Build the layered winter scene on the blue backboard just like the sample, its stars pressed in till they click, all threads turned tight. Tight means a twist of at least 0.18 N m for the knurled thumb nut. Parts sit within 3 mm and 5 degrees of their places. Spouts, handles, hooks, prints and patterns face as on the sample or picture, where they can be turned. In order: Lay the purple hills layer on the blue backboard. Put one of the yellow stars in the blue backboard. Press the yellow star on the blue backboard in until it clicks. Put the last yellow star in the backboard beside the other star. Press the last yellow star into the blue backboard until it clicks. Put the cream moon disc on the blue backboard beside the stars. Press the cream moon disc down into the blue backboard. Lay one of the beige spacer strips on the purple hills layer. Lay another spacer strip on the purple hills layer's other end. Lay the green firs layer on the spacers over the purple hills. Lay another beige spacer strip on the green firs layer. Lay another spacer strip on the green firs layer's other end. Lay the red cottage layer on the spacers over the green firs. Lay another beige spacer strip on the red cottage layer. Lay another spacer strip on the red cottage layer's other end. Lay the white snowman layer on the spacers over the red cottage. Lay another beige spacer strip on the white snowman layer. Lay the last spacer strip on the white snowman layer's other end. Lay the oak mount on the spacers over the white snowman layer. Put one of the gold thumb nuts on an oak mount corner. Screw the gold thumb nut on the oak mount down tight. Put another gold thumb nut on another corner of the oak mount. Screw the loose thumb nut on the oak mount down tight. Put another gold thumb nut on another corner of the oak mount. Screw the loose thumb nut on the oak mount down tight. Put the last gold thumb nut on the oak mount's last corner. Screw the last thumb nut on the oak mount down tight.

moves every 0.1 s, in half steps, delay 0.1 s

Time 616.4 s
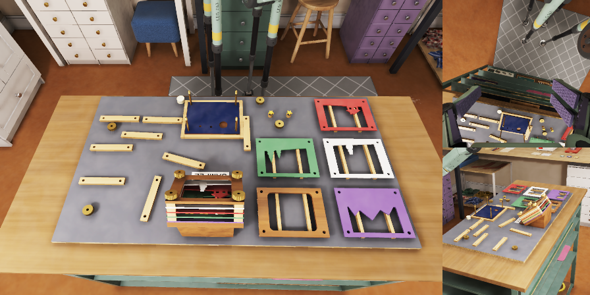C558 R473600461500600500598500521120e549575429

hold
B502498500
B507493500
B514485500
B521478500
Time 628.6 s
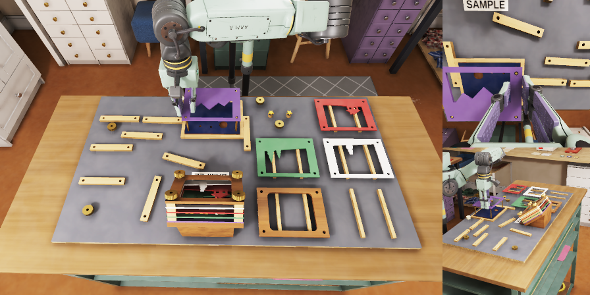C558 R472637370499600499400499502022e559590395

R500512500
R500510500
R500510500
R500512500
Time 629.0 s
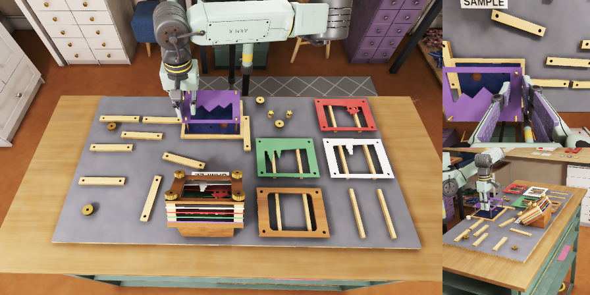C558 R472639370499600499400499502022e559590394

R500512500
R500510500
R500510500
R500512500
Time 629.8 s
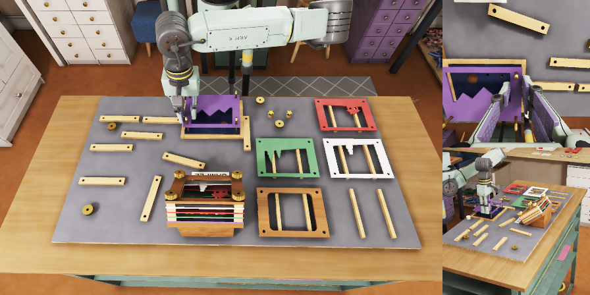C558 R472644370499600499400499502022e560592394

R500512500
R500512500
R500512500
R500510500
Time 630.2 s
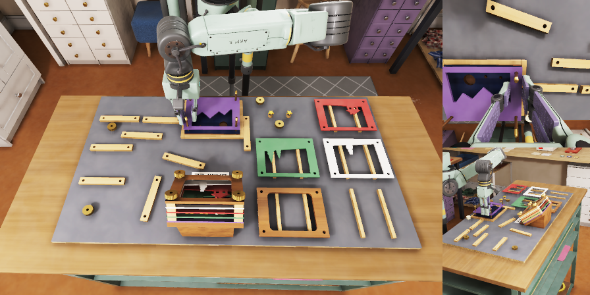C558 R472647370499600499400499502022e560593394

R500510500
R500510500
R500512500
R500512500
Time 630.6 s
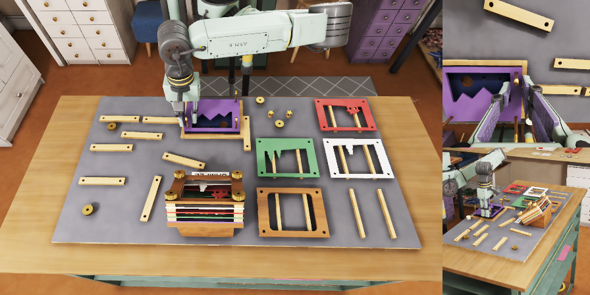C558 R472649370499600499400499502022e560594393

R500510500
R500508500
hold
hold
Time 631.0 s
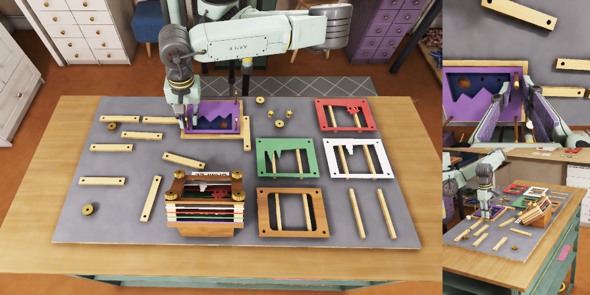C558 R472651370499600499400499502022e560595393

hold
hold
R500500500500500500510
hold
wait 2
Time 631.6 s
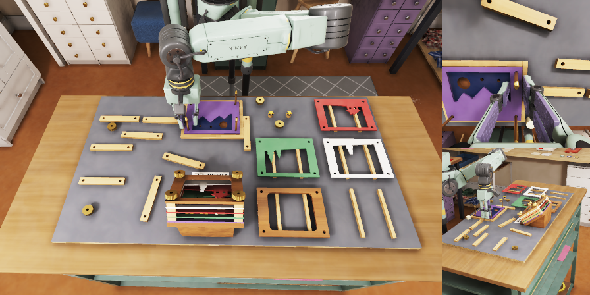C558 R472651370499600499400499502028e560595393

hold
hold
R501486502
R501468502
R500442500
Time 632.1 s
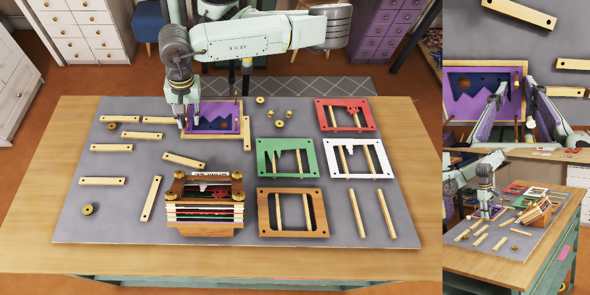C558 R473650370499600499400499502032e560594393

R499428498e492476505
R500432500e493480504
R506446501500502500500
R527466504500510500500
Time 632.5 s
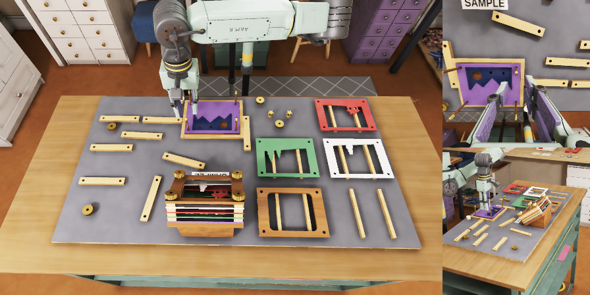C558 R472637370499600498400499502032e559590395

R552482507500522500493
R583494511502548499500e555548541
R601500514501574497500e564550563
R611504514501588497500e565534591
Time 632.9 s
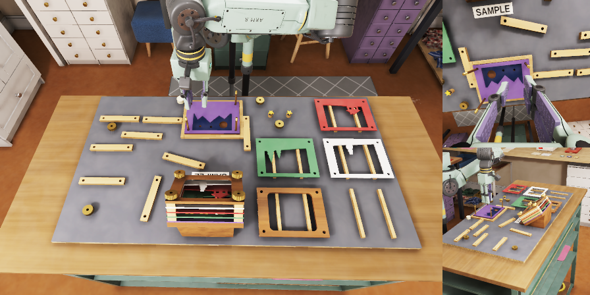C558 R483632371499600499402499520026e566594400

R612506516501592497500e557514611
R610508515501590497500e545506616
R611510514501592497500e536504619
R611514514501594497500e525502617
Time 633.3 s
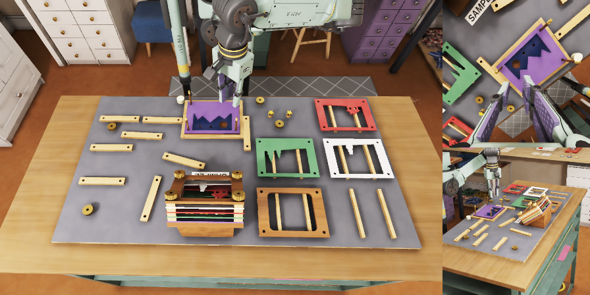C558 R506633374499600499434500575025e579600422

R610520515501590497500e516500613
R591530513502572499500e507500593
R569538508500550500500e502502570
R538538504499528498500e501506539
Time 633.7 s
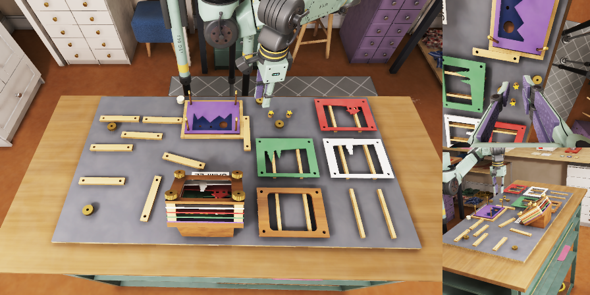C558 R529637377499600500490500600025e583601445

R515530502
R501516502
hold
R500500500
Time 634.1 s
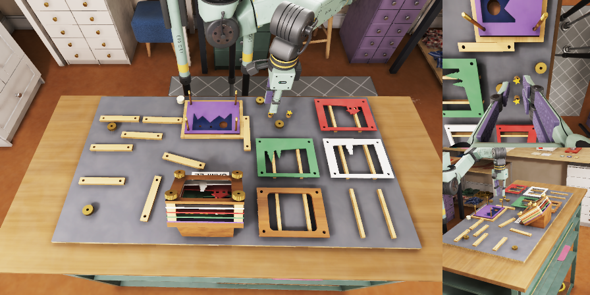C558 R534643377500600500503500600025e583602450

hold
hold
hold
R500508500
R500518500
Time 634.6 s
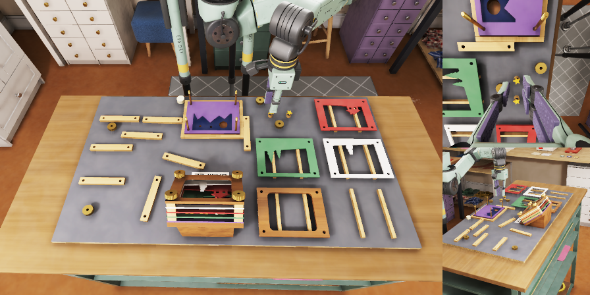C558 R534643377500600500503500600025e583602450

R500528500
R500530500
R500526500
R500518500
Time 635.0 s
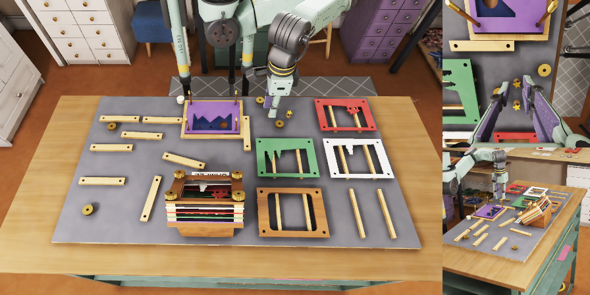C558 R534649377500600500502500600025e584605450

hold
R500502500
R500500500500500500488
hold
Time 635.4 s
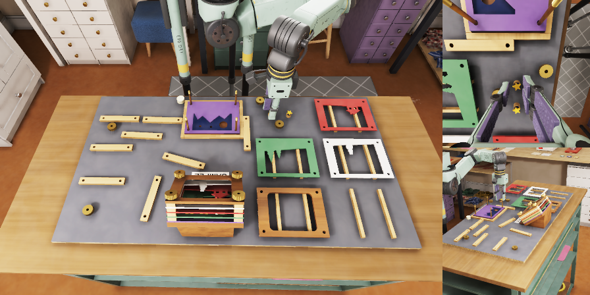C558 R534651377500600500503500600025e584606451

hold
hold
hold
hold
R500500500500500500496
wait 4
R500488500
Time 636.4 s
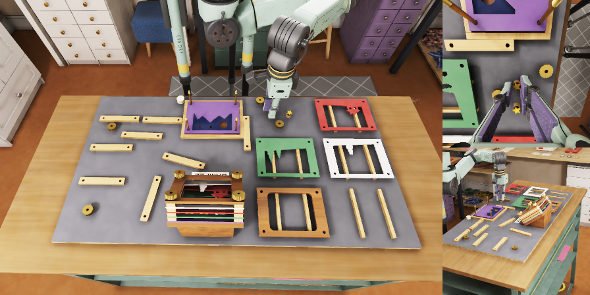C558 R534651377500600500502500600016e584606451

R497472499
R488450496
R472436494
R442438487
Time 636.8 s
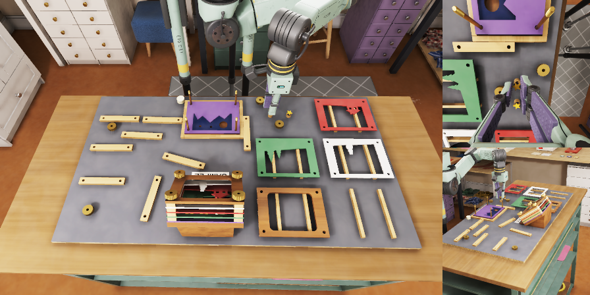C558 R533645377500600500502500600016e584603450

R417454482
R403476479e471444428
R397490476e468452421
R395500477e473482401
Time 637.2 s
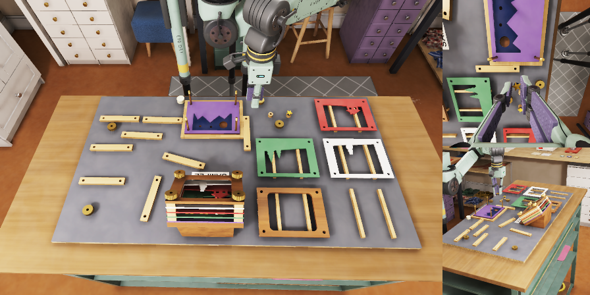C558 R517635374501600500502500600016e579591437

R392504476e474508381
R398512477e466514384
R401518478e458514389
R417530482e461522406
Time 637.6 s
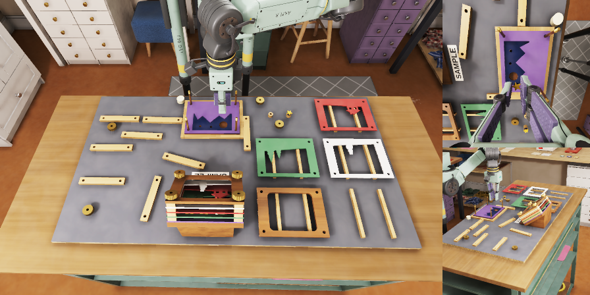C558 R495636369500600500502500600016e571589414

R436538486e470520431
R467536493
R487526499
R498514501
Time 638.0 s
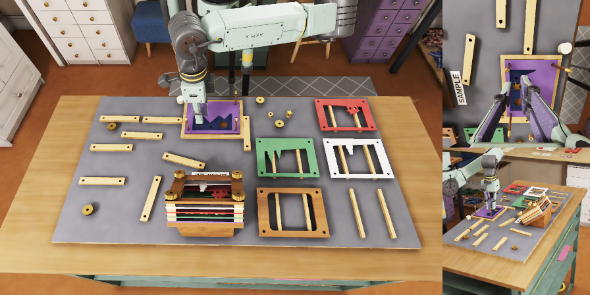C558 R481642366500600500502500600016e564592399

R500506500
hold
hold
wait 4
R500502500
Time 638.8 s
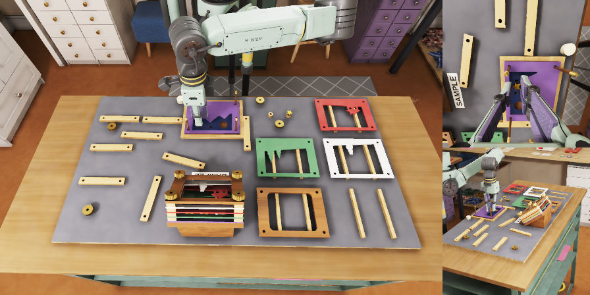C558 R481644366500600500502500600016e565593399

R500506500
R500508500
R500510500
R500510500
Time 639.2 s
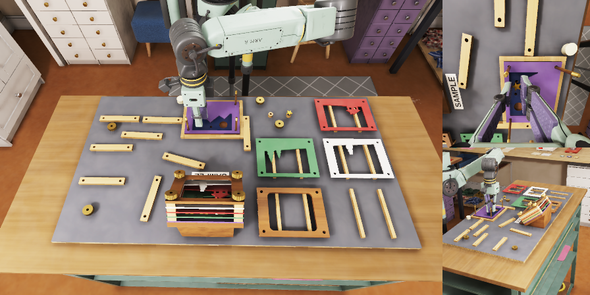C558 R481646366500600500502500600016e565594399

R500510500
R500508500
R500508500
R500510500
